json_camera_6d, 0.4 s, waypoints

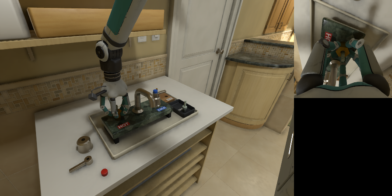R -126 57 613, 0 86 50, -3 -50 86, 29, tips 0 -23 146, 23 -7 147, 12 19 147, -13 17 146, -21 -7 147. Base. Camera 469, 0 -86 -51
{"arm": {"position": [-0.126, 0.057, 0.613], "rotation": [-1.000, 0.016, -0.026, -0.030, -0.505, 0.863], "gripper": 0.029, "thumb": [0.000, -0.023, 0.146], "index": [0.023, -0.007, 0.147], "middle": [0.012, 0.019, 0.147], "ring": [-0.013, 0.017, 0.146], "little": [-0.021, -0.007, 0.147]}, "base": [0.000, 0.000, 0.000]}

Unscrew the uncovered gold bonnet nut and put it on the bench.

{"arm": {"position": [-0.125, 0.057, 0.612], "rotation": [-0.655, 0.385, -0.650, -0.756, -0.330, 0.565], "gripper": 0.014, "thumb": [0.000, -0.004, 0.136], "index": [-0.007, 0.002, 0.128], "middle": [-0.004, -0.008, 0.127], "ring": [0.003, -0.004, 0.129], "little": [0.008, 0.003, 0.127]}, "base": [0.000, 0.000, 0.000]}
